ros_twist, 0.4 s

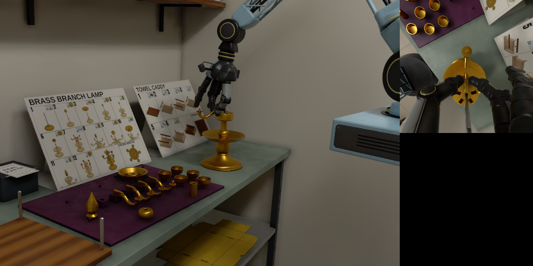R 713 38 217, 9 11 -99, 94 -35 5, 8, tips 0 -17 175, 30 95 176, 0 14 178, -30 100 175. Camera -275 1194 476, 66 -72 -23, -73 -68 5

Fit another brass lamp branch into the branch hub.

twist: {linear: {x: -0.001, y: 0.001, z: 0.044}, angular: {x: -0.01, y: -0.01, z: 0.01}}
gripper: {position: 0.014}
thumb: {thumb_x: 0.000, thumb_y: 0.000, thumb_z: 0.000}
index: {index_x: 0.000, index_y: 0.045, index_z: -0.025}
middle: {middle_x: 0.000, middle_y: 0.003, middle_z: 0.000}
ring: {ring_x: 0.000, ring_y: 0.036, ring_z: -0.022}
